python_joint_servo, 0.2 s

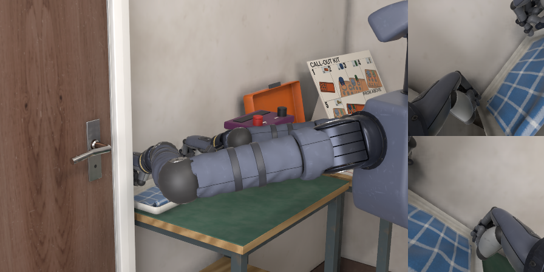R joints 73 -9 -84 50 8 -43 74, 732 178 47, 51 17 -85, 81 26 53, 0, tips 21 44 80, 18 46 124, 6 44 74, -10 40 66, -23 39 60. L joints 66 66 -76 95 23 -36 55, 672 395 51, 45 15 -88, -89 8 -45, 0, tips 21 -44 80, 17 -47 124, 6 -43 75, -10 -40 66, -23 -39 60. Torso joints 581. Base. Camera -884 1220 687, 79 -55 -27, -57 -82 0
right.servo_j([1.270, -0.165, -1.470, 0.867, 0.132, -0.750, 1.283])
right.gripper.move(0.000)
right.move_thumb(0.021, 0.044, 0.080)
right.move_index(0.018, 0.046, 0.124)
right.move_middle(0.006, 0.044, 0.074)
right.move_ring(-0.010, 0.040, 0.066)
right.move_little(-0.023, 0.039, 0.060)
left.servo_j([1.150, 1.149, -1.334, 1.657, 0.406, -0.634, 0.963])
left.gripper.move(0.000)
left.move_thumb(0.021, -0.044, 0.080)
left.move_index(0.017, -0.047, 0.124)
left.move_middle(0.006, -0.043, 0.075)
left.move_ring(-0.010, -0.040, 0.066)
left.move_little(-0.023, -0.039, 0.060)
torso.move(0.581)
base.move(0.000, 0.000, 0.000)

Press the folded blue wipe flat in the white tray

right.servo_j([1.332, -0.061, -1.495, 1.125, 0.197, -0.909, 1.302])
right.move_thumb(0.021, 0.045, 0.080)
right.move_index(0.018, 0.047, 0.125)
right.move_ring(-0.010, 0.040, 0.067)
right.move_little(-0.022, 0.039, 0.061)
left.servo_j([1.188, 1.238, -1.315, 1.816, 0.466, -0.723, 0.943])
left.move_thumb(0.022, -0.044, 0.081)
left.move_index(0.017, -0.049, 0.125)
torso.move(0.580)
